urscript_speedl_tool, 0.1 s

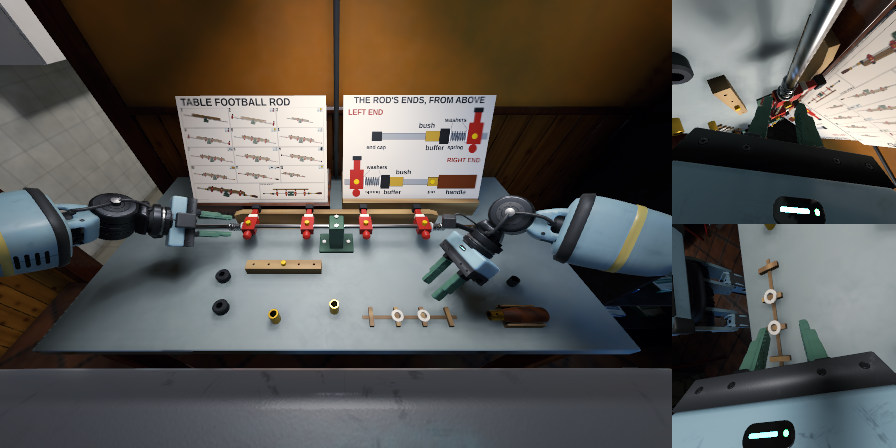R 220 462 248, -56 78 -29, -6 31 95, 42. L -287 425 401, 71 56 42, -1 -59 81, 32. Base. Head 0 46. Camera 1429, 0 72 69, 100 0 0

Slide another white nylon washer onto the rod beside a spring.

speedl(in_tool([0.017, -0.062, 0.071, 0.45, -0.01, -1.44]), a=5) # right
rq_move(158) # right
speedl(in_tool([0.000, 0.000, 0.000, 0.00, 0.00, 0.00]), a=5) # left
rq_move(181) # left
set_base([0.000, 0.000, 0.00])
set_head([0.00, 0.00])
